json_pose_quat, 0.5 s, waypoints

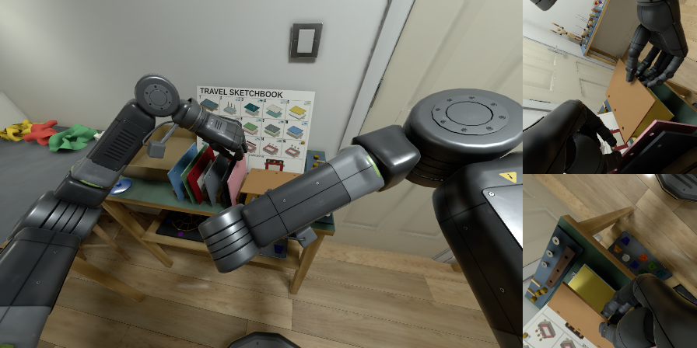R 465 9 910, 99 -13 -10, -12 -12 -99, 0, tips 15 40 124, 22 54 125, 4 53 124, -12 50 122, -28 51 109. L 552 111 966, 42 -5 -91, 12 99 0, 0, tips 15 -36 124, 16 -58 126, 7 -44 74, -10 -40 65, -21 -39 60. Base. Head 4 33. Camera 172 7 1260, 73 6 -68, 7 -100 -1
{"right": {"position": [0.465, 0.009, 0.910], "rotation": [0.409, -0.526, 0.524, -0.530], "gripper": 0.000, "thumb": [0.015, 0.040, 0.124], "index": [0.022, 0.054, 0.125], "middle": [0.004, 0.053, 0.124], "ring": [-0.012, 0.050, 0.122], "little": [-0.028, 0.051, 0.109]}, "left": {"position": [0.552, 0.111, 0.966], "rotation": [0.216, 0.056, 0.975, -0.014], "gripper": 0.000, "thumb": [0.015, -0.036, 0.124], "index": [0.016, -0.058, 0.126], "middle": [0.007, -0.044, 0.074], "ring": [-0.010, -0.040, 0.065], "little": [-0.021, -0.039, 0.060]}, "base": [0.000, 0.000, 0.000], "head": [0.068, 0.571]}

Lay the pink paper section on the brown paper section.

{"right": {"position": [0.492, 0.006, 0.904], "rotation": [0.415, -0.525, 0.523, -0.528], "thumb": [0.014, 0.058, 0.117], "index": [0.020, 0.041, 0.120], "middle": [0.005, 0.049, 0.123], "ring": [-0.012, 0.048, 0.120]}, "left": {"thumb": [0.015, -0.035, 0.124], "index": [0.015, -0.058, 0.126], "middle": [0.007, -0.044, 0.075], "little": [-0.022, -0.039, 0.059]}}
